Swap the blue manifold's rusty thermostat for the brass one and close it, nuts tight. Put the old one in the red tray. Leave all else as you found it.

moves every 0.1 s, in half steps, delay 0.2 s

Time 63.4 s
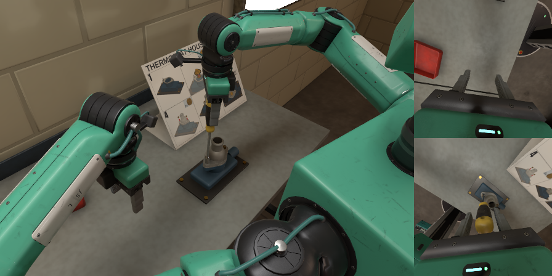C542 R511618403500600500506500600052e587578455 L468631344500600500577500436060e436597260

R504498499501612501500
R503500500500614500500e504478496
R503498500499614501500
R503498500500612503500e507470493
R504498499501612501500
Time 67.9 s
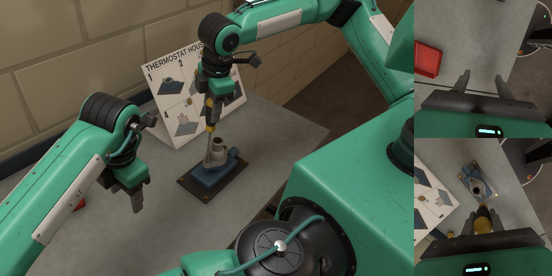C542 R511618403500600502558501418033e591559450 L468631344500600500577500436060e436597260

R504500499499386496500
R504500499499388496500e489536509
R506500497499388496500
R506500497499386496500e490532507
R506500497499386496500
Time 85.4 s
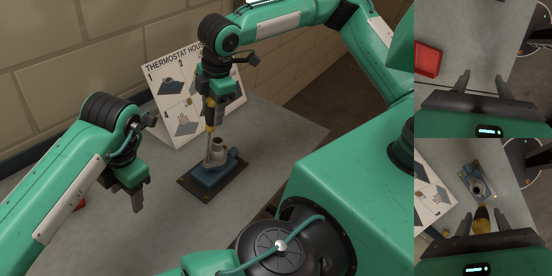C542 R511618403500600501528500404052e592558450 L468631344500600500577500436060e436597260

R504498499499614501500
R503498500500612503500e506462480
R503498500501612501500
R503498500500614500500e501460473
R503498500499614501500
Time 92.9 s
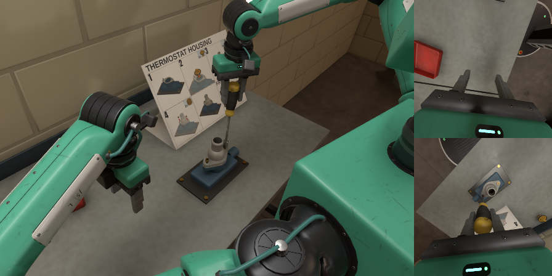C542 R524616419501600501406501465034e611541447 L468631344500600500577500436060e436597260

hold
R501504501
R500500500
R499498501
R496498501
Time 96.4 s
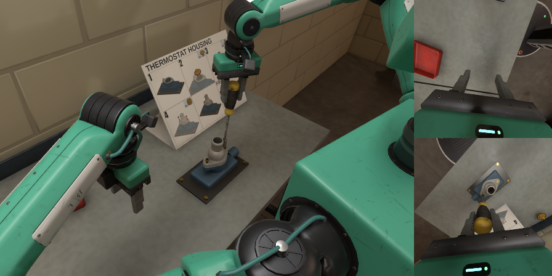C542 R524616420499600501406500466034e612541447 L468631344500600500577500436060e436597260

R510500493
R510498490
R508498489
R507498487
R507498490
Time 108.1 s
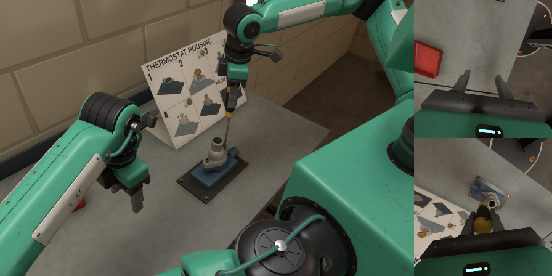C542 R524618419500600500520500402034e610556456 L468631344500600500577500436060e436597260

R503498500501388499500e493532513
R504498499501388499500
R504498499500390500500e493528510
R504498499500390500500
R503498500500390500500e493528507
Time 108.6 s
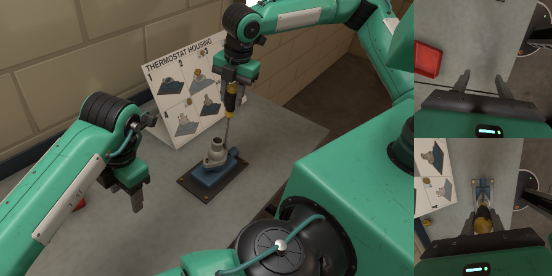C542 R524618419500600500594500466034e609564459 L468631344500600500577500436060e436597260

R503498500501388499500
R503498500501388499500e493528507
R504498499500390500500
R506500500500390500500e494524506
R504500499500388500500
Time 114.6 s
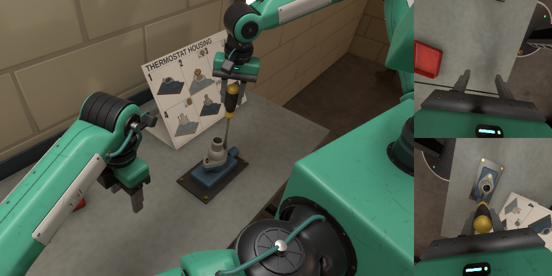C542 R524618420499600501400499494033e611540446 L468631344500600500577500436060e436597260

R504500499500388497500e494542525
R504500499500388497500
R504500499500388497500e492540523
R506500500500388497500
R506500500500386497500e492536517
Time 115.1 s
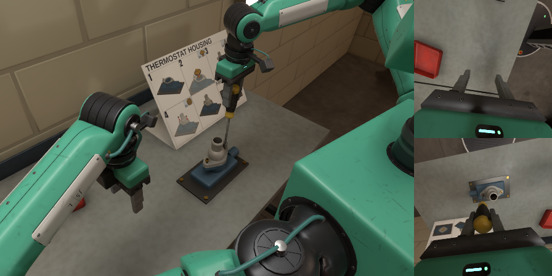C542 R524618419499600500454500411033e611551453 L468631344500600500577500436060e436597260

R506500500501386499500
R504500499503386497500e490532513
R503500500503386497500
R503500500501388499500e492530511
R503500500501388499500
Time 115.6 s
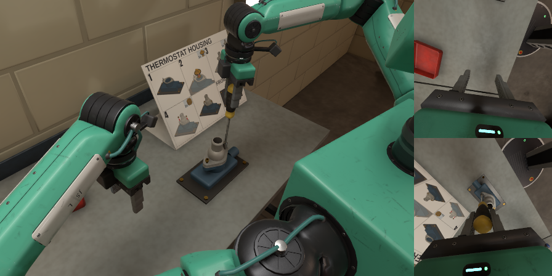C542 R524618419499600500554500416033e610560458 L468631344500600500577500436060e436597260

R503500500501386499500e493530510
R503500500501386499500
R503500500500388500500e494528509
R504500499500388500500
R504500499500388500500e493528507
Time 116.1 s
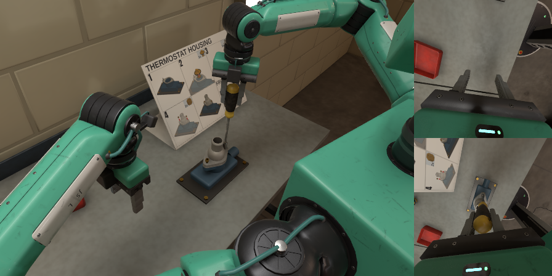C542 R524618419500600500600500503033e608568460 L468631344500600500577500436060e436597260

R503500500500386500500
R503500500500386500500e494524506
R503500500500388500500
R504500499500388500500
R504500499500394500500e493526504
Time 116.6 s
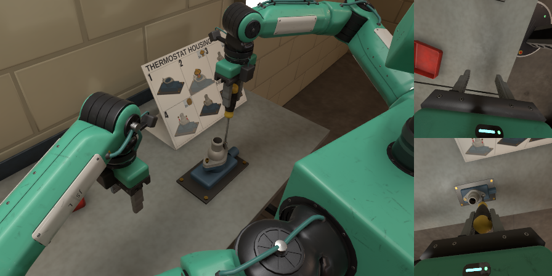C542 R524618420500600500548500588033e607574462 L468631344500600500577500436060e436597260

R503500500500432500500
hold
R503500500500496500500
hold
hold
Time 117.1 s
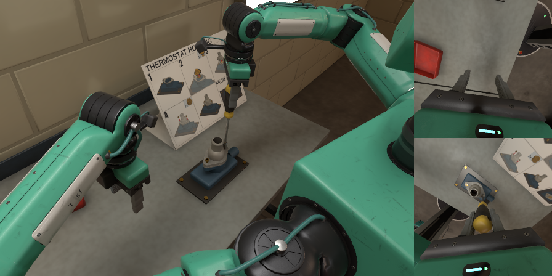C542 R524618420500600500490500599033e606578462 L468631344500600500577500436060e436597260

R504500499500502500519
hold
hold
hold
R503498500500508500500
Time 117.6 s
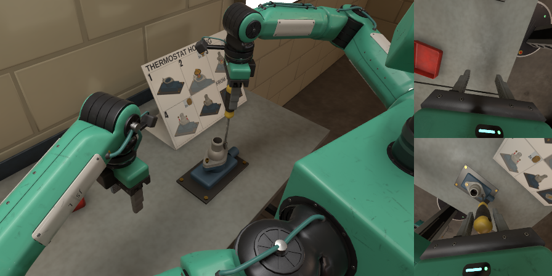C542 R524618420500600500490500599052e606578462 L468631344500600500577500436060e436597260

R503498500500546500500
R501498499500588500500e501480496
R501498499500608500500
R503498500500614500500e506472494
R504498499500614500500
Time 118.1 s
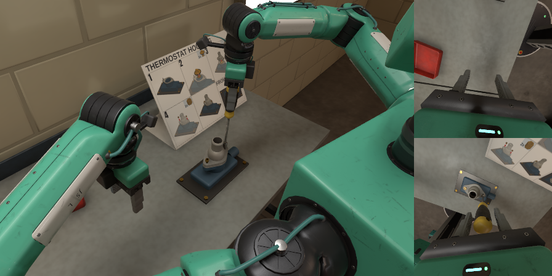C542 R524618420500600500532500595052e607575462 L468631344500600500577500436060e436597260

R504498499501614501500
R503500500501612501500e506476494
R503498500500612500500
R503498500500614500500e507472493
R503498500499614501500
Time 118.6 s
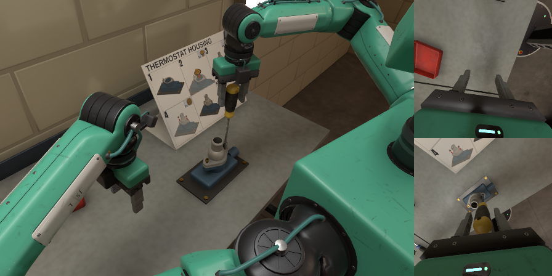C542 R524618420500600501598500521052e608568460 L468631344500600500577500436060e436597260

R503498500499612501500e504470490
R504498499500612500500
R504498499500614500500
R504498499500612500500e503468486
R503498500500612500500
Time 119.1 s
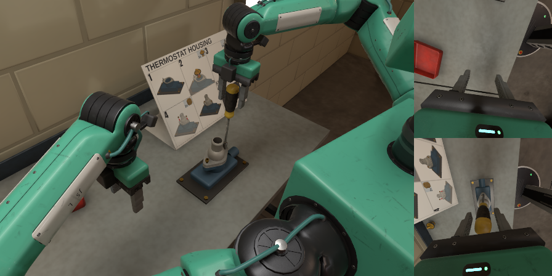C542 R524618419500600500567500426052e610560458 L468631344500600500577500436060e436597260

R503496500500614500500
R503498500500612500500e501468484
R503498500501612501500
R503498500501612501500e501462479
R504498499499612501500
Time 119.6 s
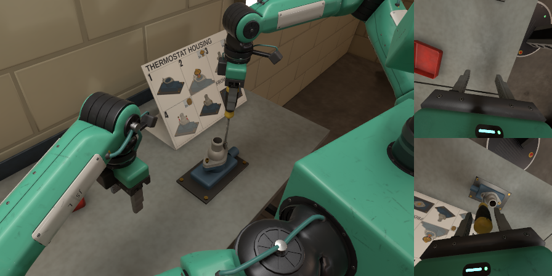C542 R524618420500600500471500404052e611551453 L468631344500600500577500436060e436597260

R503498500499612501500e501462476
R503498500499614501500
R503498500500614500500
R504498499500612500500e494460469
R503498500501614501500
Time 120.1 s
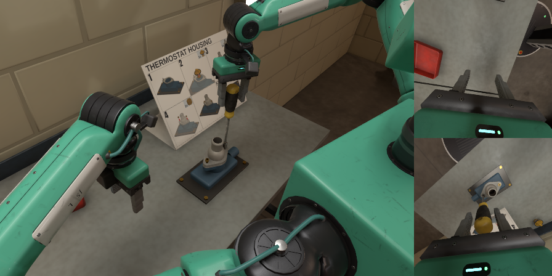C542 R524618420500600500403500476052e611541447 L468631344500600500577500436060e436597260

R503496500501612501500e496456462
R504498499499612501500
R503498500499606501500e491462460
R503498500500566500500
hold
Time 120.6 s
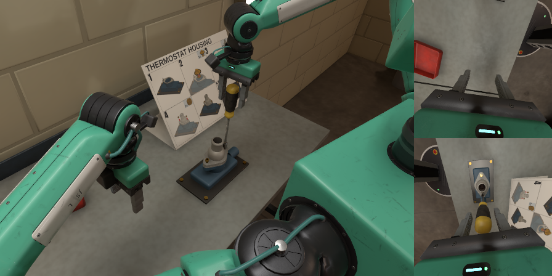C542 R524618419500600500430500572052e610529436 L468631344500600500577500436060e436597260

R503498500500504500500
R503500500500500500460
R504500499501498501460
R504498499501498501460
R504496499500500500470
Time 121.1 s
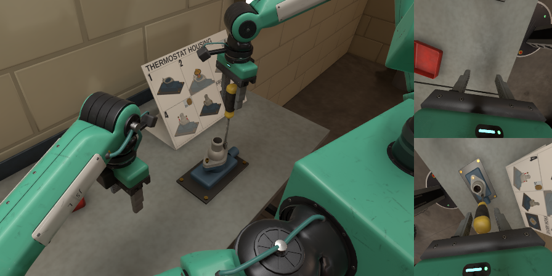C542 R524618420500600500446500584040e610528435 L468631344500600500577500436060e436597260

R503498500500492500500
R501498499500454500500
R501498499500412500500e503536537
R503498500499392499500
R506500500497388500500e504548544
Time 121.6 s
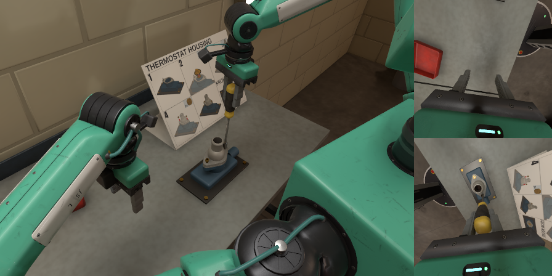C542 R524618419500600501428499569030e610531439 L468631344500600500577500436060e436597260

R504500499499388499500
R504500499499386499500e499546535
R504500499499386499500
R504498499499388499500e497544528
R504498499500388497500
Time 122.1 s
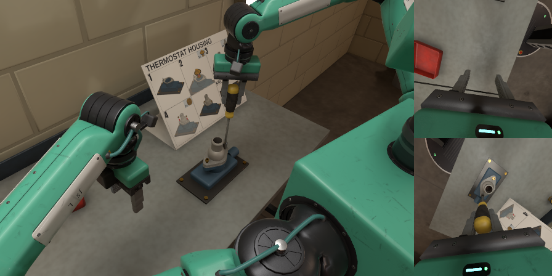C542 R524618420499600501404499474030e611543449 L468631344500600500577500436060e436597260

R504498499500388497500e492540523
R504500499500388497500
R504500499501386499500e493538518
R506500500501388499500
R506498500500388497500e492534514
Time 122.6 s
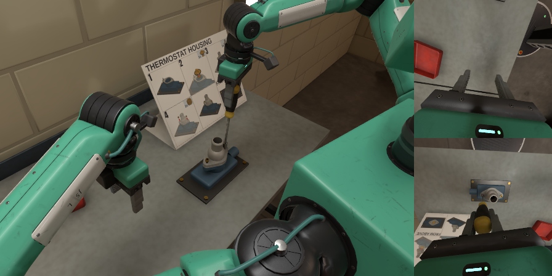C542 R524618419499600500474500404030e611553455 L468631344500600500577500436060e436597260

R503498500501386499500
R503498500501388499500e490532513
R504500499501386499500
R504500499501386499500e494530511
R504500499501388499500
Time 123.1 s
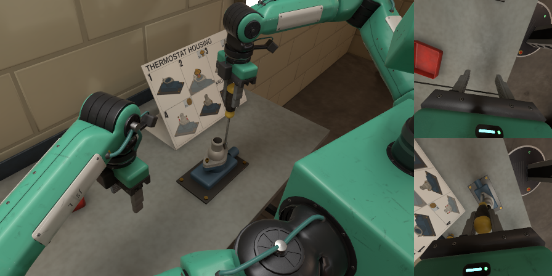C542 R524618420500600500569500428030e610562459 L468631344500600500577500436060e436597260

R503498500501386499500e492528509
R503498500501386499500
R503498500501386499500e493526507
R503500500500388500500
R504500499500388500500e494526506
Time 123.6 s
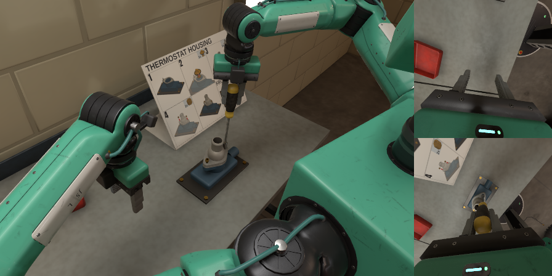C542 R524618419500600500597500523029e608570461 L468631344500600500577500436060e436597260

R504498499500388500500
R504498499501386499500e494524506
R503498500501386499500
R503500500500396500500e494520503
R504500501500434500500
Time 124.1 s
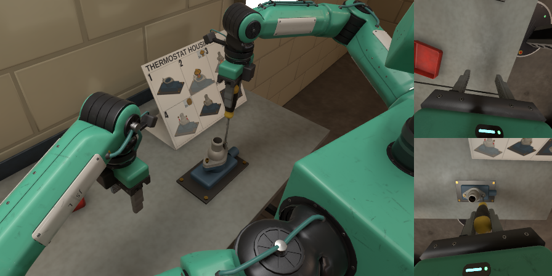C542 R524618419500600500529500596029e606577462 L468631344500600500577500436060e436597260

R503498500500474500500
R503498500
hold
R504498499500500500523
hold
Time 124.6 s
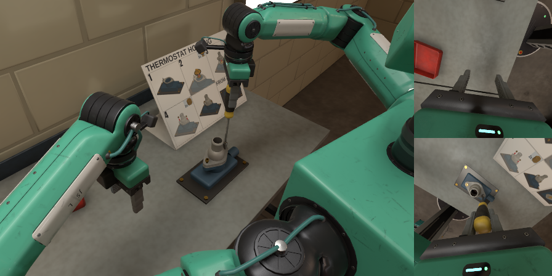C542 R524618420500600500489500599029e606578462 L468631344500600500577500436060e436597260

hold
hold
R503500500501508501500
R503500500501546501500
R503498500500588500500
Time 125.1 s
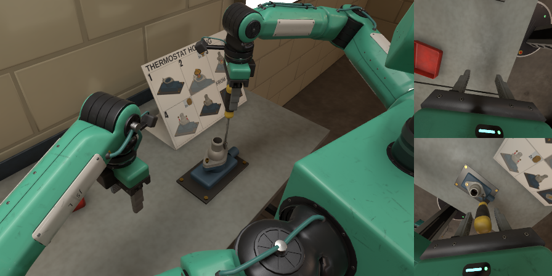C542 R524618420500600500490500599052e606578462 L468631344500600500577500436060e436597260

R503498500500608500500e500476494
R503498500500614500500
R504498499500612500500e506474494
R504498499499614501500
R503496500501614501500e506474494
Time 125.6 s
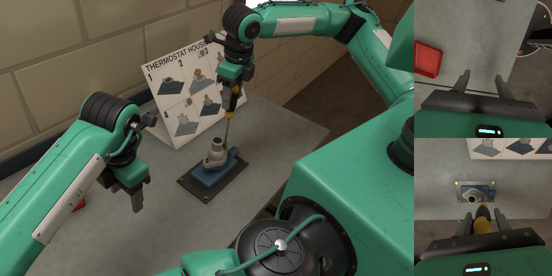C542 R524618420500600500567500574052e607572461 L468631344500600500577500436060e436597260

R503498500500614500500
R501498499500612500500e503472492
R503500500500614500500
R503498500501612501500e504470490
R504498499499614501500
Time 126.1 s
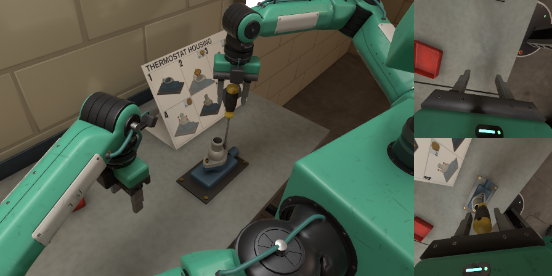C542 R524618420500600500598500480052e609565459 L468631344500600500577500436060e436597260

R504496499499612501500e507470490
R503498500500612500500
R503498500500614500500e501466484
R503498500500614500500
R503498500500612500500e501466484
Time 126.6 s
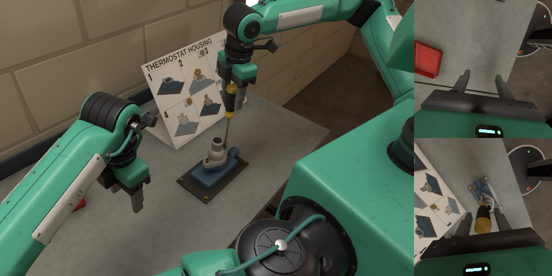C542 R524618420500600500532500405052e610557456 L468631344500600500577500436060e436597260

R504498499500612500500
R504498499500614503500e503464480
R503498500500612503500
R503498500500612500500e499464476
R503498500500612500500
